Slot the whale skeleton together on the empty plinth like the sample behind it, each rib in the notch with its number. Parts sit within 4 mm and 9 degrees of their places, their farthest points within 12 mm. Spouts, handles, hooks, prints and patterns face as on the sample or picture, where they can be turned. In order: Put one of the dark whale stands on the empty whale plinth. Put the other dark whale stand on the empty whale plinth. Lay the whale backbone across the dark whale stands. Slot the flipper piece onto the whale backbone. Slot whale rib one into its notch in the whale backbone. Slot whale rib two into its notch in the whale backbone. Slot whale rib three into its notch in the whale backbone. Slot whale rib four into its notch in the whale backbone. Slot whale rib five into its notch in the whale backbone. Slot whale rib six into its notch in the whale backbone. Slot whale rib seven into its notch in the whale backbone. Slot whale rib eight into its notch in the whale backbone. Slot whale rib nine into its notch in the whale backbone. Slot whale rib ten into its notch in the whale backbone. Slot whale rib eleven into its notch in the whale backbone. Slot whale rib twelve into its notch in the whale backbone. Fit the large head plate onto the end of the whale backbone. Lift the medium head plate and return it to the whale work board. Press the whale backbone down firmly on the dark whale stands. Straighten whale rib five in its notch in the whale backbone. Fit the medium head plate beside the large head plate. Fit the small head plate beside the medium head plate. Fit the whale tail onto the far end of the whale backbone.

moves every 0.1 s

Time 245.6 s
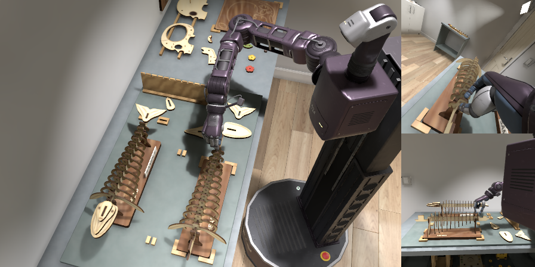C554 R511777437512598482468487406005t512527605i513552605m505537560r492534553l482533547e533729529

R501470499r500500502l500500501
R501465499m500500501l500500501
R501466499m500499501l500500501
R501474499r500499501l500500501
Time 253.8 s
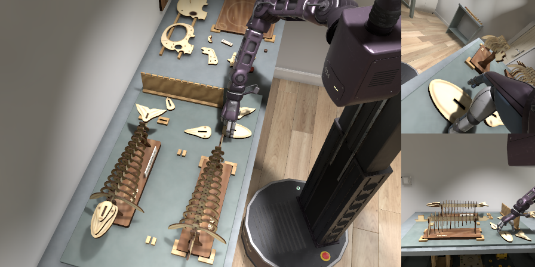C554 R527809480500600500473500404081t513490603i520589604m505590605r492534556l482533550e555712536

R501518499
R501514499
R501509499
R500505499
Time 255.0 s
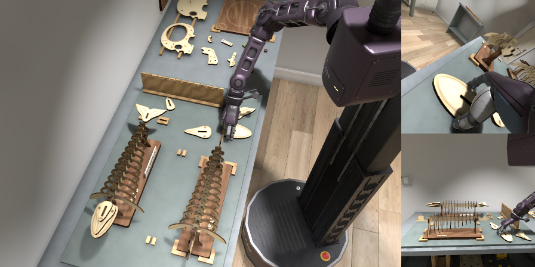C554 R527815480499600499473499404071t512499604i520582606m505584605r492534556l482533550e559719533

Rm500494500
Rm500494501
Rm500494501
Rm500494501
hold
Rt500508501i500501500m500497501
Rt501519500i500496501m500492500r500500498l500500499
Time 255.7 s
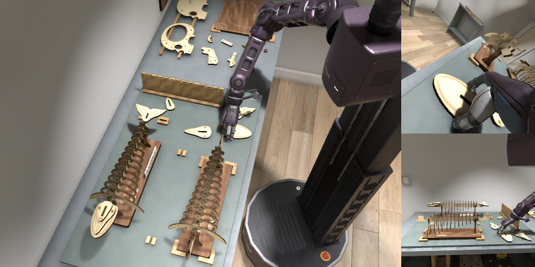C554 R527815480499600499473499404070t512501604i520583606m506582605r492534556l482533550e559719533

Rt502528498i500491502m499486499l500500498
Rt501529497i499488502m499483499r500500497
Ri499487502m499482499l501500498
Rm500481499r500500498l501500498
Rr500500498
R500500499r500500498l500500498
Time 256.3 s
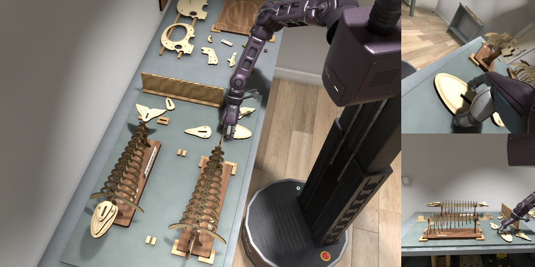C554 R527815480499600500473499404066t512504605i519582606m505582605r492533552l483533546e559719533

hold
Rr500500498l500500498
R500495499
R500489499
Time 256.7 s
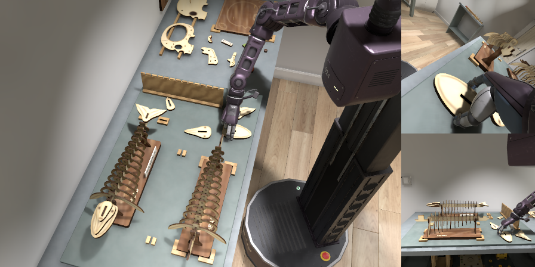C554 R528814480500600500473500404066t513503605i520582606m506582605r492533550l482533544e559718533

R500478499r500501498l500501499
R500470498e482468511
R500462498e477460510
R501458498e486461512
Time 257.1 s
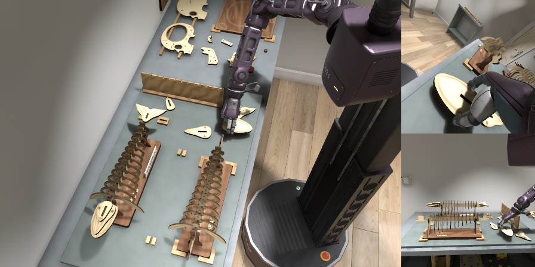C554 R527803481499600500473500404066t513503605i520582607m506582605r492534548l482534543e552706537

R502455498e503468517
R503454498r500501499l500501499
R503453498
R502453497
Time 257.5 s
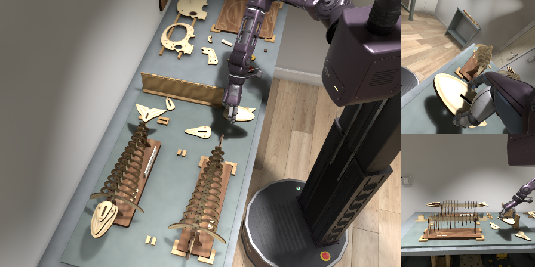C554 R528784481499600500473500404066t513503605i520582607m506582605r492535548l482535543e555694545

R501457497
R501463498r499501499
R501472498
R501482498
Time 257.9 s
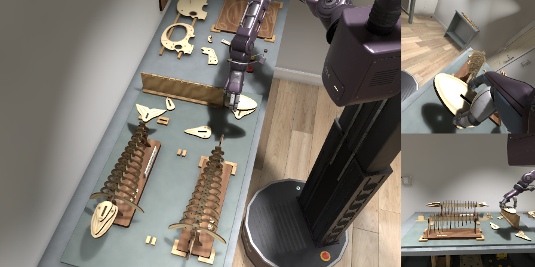C554 R528768481499600500473500404066t513503605i520582607m506582605r491536547l482535542e560686549

R501491498
hold
hold
hold
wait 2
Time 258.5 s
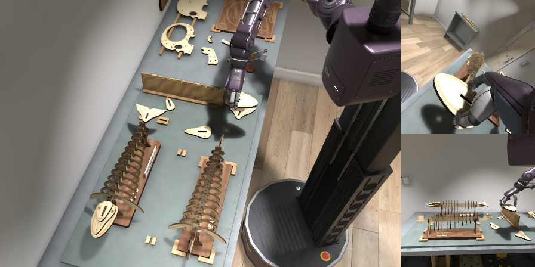C554 R528766480500600500473500404066t513503605i520582607m506582605r491536547l482535542e561685550

R500500498
hold
hold
R500500499
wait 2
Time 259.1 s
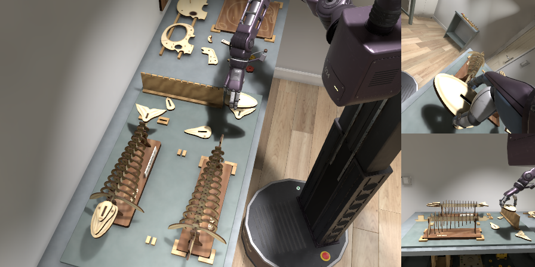C554 R527766480500600500473500404066t513503605i520582607m506582605r491536547l482535542e561685549

B500501504
B500503513
B500506524
B500509535
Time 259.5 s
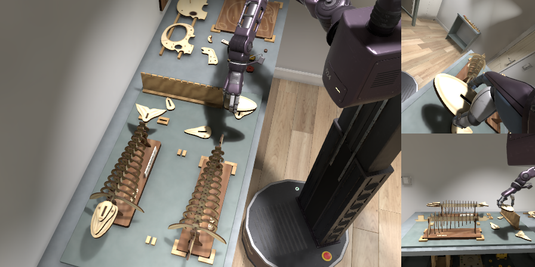C554 R526766475499600500478500402066t513503605i520582607m506582605r491536547l482535542e557685546

B500512545
B500514554
B500515562
R501500498 B499517569
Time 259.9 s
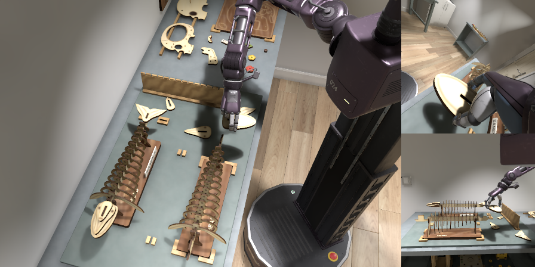C554 R524766453500600500495500400066t513503605i520582607m506582605r491536547l482535542e543685531

B499518574
B499519577
B499520580
Rt500528497i500489502 B499521582
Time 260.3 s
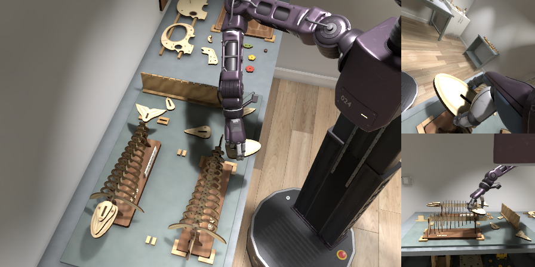C554 R526766424500600500518500402066t513503605i520582607m506582605r491536547l482535542e528685504

B499520581
B499519579
B499518574
B499517569
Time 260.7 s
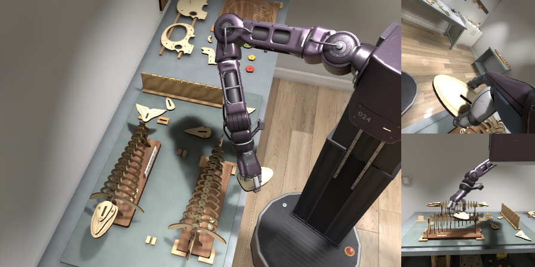C554 R535766396500600500540500408066t511503605i520582607m506581605r491536547l482535542e519685474

B499516562
B500514555
B500511547
B500509537
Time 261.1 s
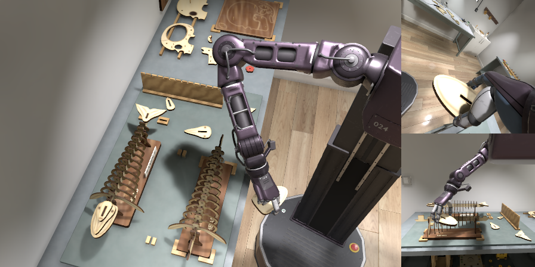C554 R545766378500600500553500415066t511503605i520582607m506581605r491536547l482535542e516685451

B500506526
B500504515
Rt502528496i499489501
hold
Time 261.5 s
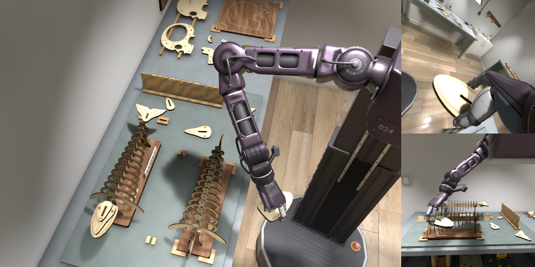C554 R548766374500600500556500417066t511503605i520581607m506581605r491536547l482535542e516685444

hold
hold
hold
R500500498500502500500
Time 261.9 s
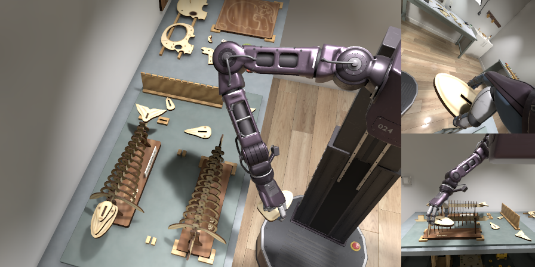C554 R548766375500600500556500417066t512503604i520581606m506581605r491536547l482535542e516685445

R497500498500505500500t503528497
R493499497500509500500
R490499495500513500500
R487499494500516500500
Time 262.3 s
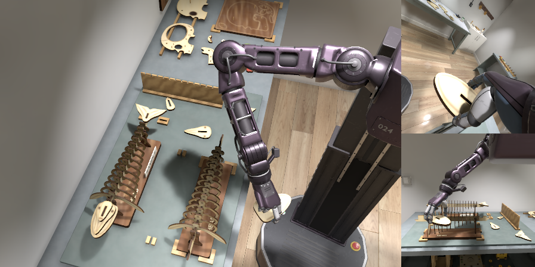C554 R544766373500600500543500410066t513503604i520581606m506581605r491536547l482535542e517685445

R486500493500518500500
R485499493500519500500
R485500493500519500500
R485500493500519500500
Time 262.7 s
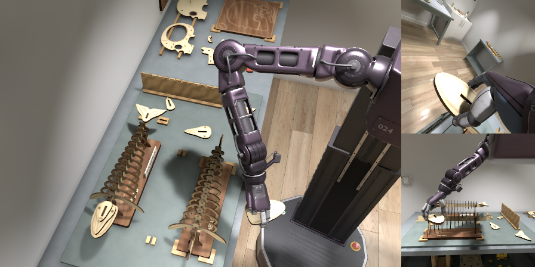C554 R537766371500600500518500402066t513503604i520581606m506581605r491536547l482535542e517685446

R485500493500519500500
R485499493500519500500
R485499493500519500500
R485500493500519500500
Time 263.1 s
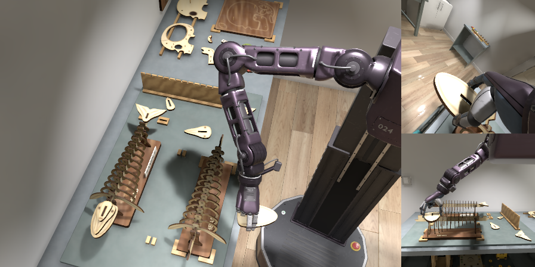C554 R530766368500600500490500400066t513503604i520581606m506581605r491536547l482535542e517687446

R485500493500519501500
R485499493500519501500
R485499493500519500500
R485500493500519500500
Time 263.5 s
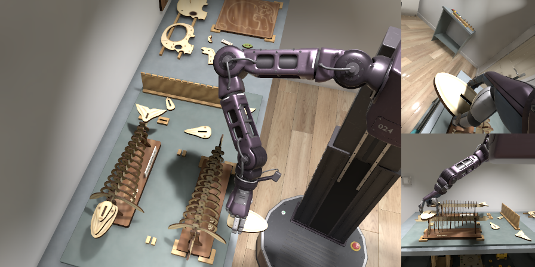C554 R524766365500600500464500407066t513503604i520581606m506581605r491536547l482535542e517689444

R485500493500519500500
R485499493500519500500t500529497m500483499
R485499493500519500500
R485499493500518500500
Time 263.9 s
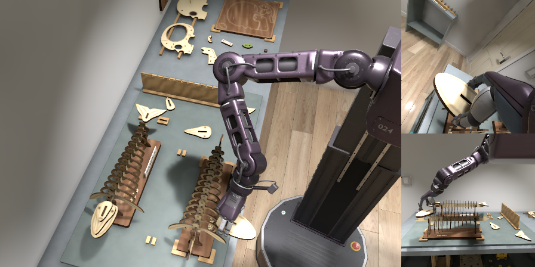C554 R517766362501600500439500420066t512503604i520581606m506581605r491536547l482535542e517692441

R485500493500518500500
R485500493500519501500e499506488
R485499493500519501500e499505486
R485499493500518500500
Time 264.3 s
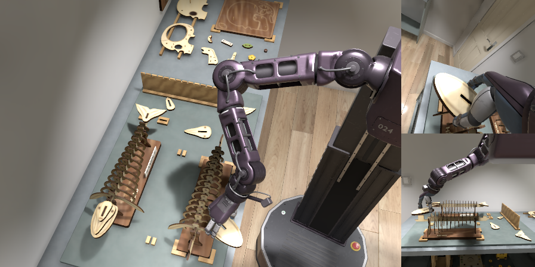C554 R510766359500600500420500440066t512503605i520581606m506581605r491536547l482535542e517695436

R485499494500518500500
R485499494500519500500
R485499493500519500500
R485500493501519500500
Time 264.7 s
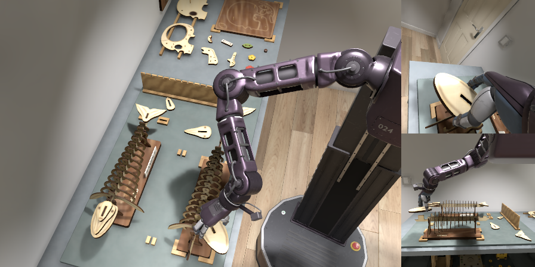C554 R503766357501600500407501463066t512503605i520581606m506581605r491536547l482535542e517698431

R485499493501518501500
R485499493500519501500
R485499493500519500500
R485499493500519500500e500501480
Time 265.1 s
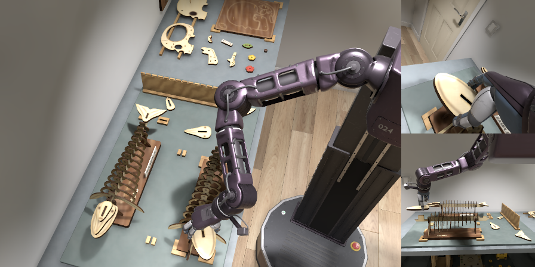C554 R496766354501600500401501490066t512503605i520581606m506581605r491536547l482535542e518702423

R485500493500518500500e498493476
R485500493500518501500t502529497e497487474
R485502494500519501500e499488472
R487511495500517500500e502494473
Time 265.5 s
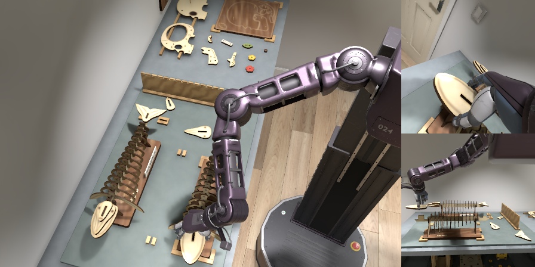C554 R489767351501600500401501517066t512503605i520581606m506581605r491536547l482535542e517698412

R490519496500513500500e504498474
R494520497500508501500
R498515499
R501508501
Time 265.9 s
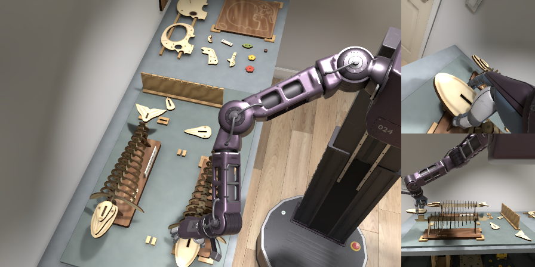C554 R487775350500600500404500526066t512503605i520581606m506581605r491536547l482535542e519699404

R502502501500500500500
hold
hold
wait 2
R501498501
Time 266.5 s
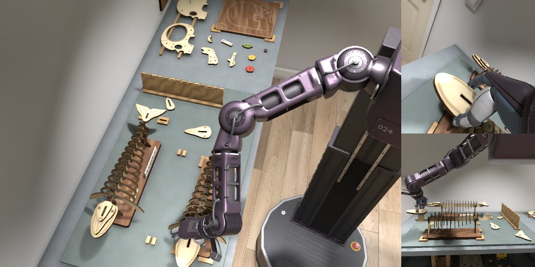C554 R487775350501600500404501526066t512503605i520581606m506581605r491536547l482535542e519700404

hold
R501498501
hold
hold
R502503500502501499500
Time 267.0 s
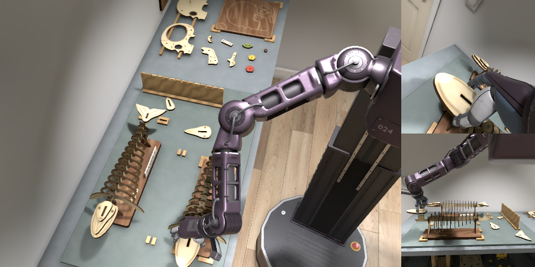C554 R487775351501600500404501527066t512503605i520581606m506581605r491536547l482535542e519699404

R502507500503501498500e503500490
R502508500502501496500t503529497i498489502m499483499e502498491
R500506500499501493500e500498497
R499505501498500491500e499498500
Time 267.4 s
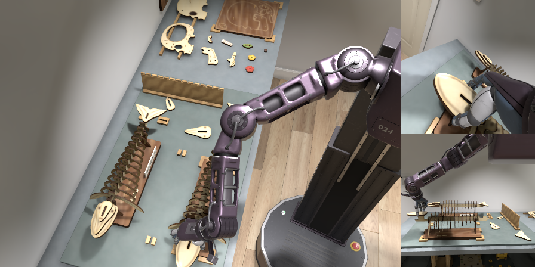C554 R487779351509600502404508528066t514503605i519582607m505581605r491536547l482535542e520699401

R499503501497500491500e499499502
hold
R502501500t500528497i500488502
R503501500
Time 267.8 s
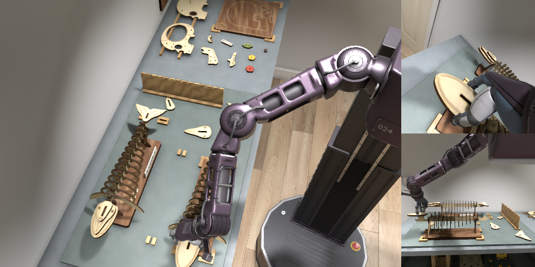C554 R487780351515599499405515528066t514503605i519582607m505581605r491536547l482535542e520699402

R504501500
R504501500
R504501500501500502500
R504502500502500505500t499528497
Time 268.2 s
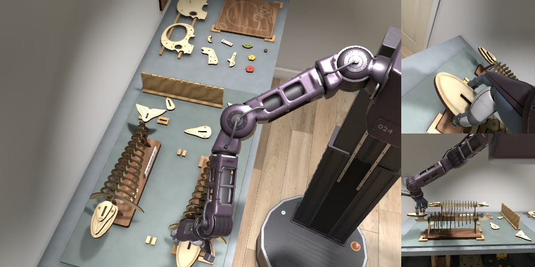C554 R488780351513599500405512528066t513503605i519582607m505581605r491536547l482535542e520699402

R504503499502500508500
R503503500502500508500
R502503500502500507500
hold
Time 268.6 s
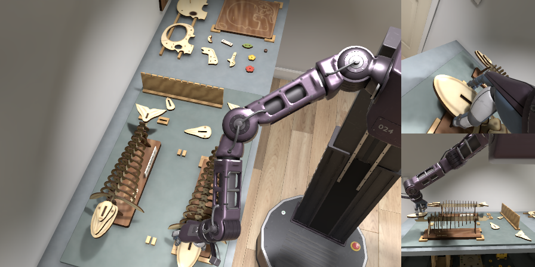C554 R488781350503600503404502528066t511503605i520582607m505581605r491536547l482535542e521701400

hold
R501502501500500501500
hold
hold
